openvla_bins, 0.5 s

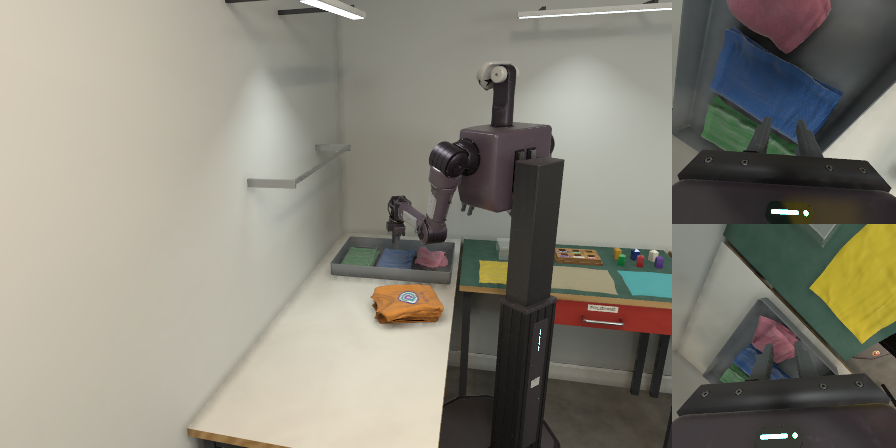R 597 -60 2228, -10 86 51, 52 48 -70, 30. L 271 89 2222, 0 85 52, 16 51 -84, 36. Base. Camera 1713, -4 -95 -31

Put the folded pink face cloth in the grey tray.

126 131 132 128 115 122 69 126 127 125 128 126 127 83 128 128 128
